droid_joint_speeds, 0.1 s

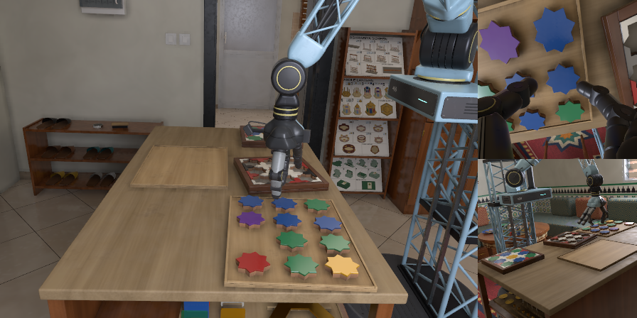R joints -51 47 -26 114 41 29 101, 573 297 81, -1 0 -100, -27 -96 1, 57, tips 0 -41 176, 30 124 157, 0 39 178, -30 124 157. Torso joints 586. Base. Camera 680 1173 466, 0 -94 -34, -100 -2 4

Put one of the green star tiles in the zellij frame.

[-0.18, 0.09, 0.11, -0.30, -0.24, 0.14, -0.14, 0.62, 0.000, 0.000, 0.000, 0.000, 0.000, 0.000, 0.000, 0.000, 0.000, 0.000, 0.000, 0.000, 0.000, 0.000, 0.000, 0.00]
